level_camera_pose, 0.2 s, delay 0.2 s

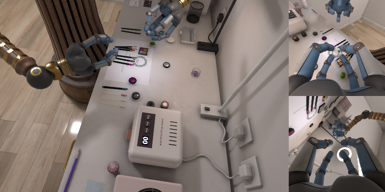R -105 526 572, 80 0 61, 0 -100 0, 43, tips 0 -31 179, 31 0 179, 0 31 178, -31 0 179. L 67 555 712, -67 50 -55, -71 -66 27, 32, tips 0 26 178, 25 1 179, 0 -26 178, -27 0 178. Camera 1442, 6 84 54, 100 -7 0
R474631393580500561500400500043t500500500i500500500m500500500r500500500 L517639428433550445429434527032t500500500i500500500m500500500r500500500

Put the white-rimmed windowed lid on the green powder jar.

R474631393579500561500400500043 L522643437448573455416447511017t500495498i493501497m500506498r505501498
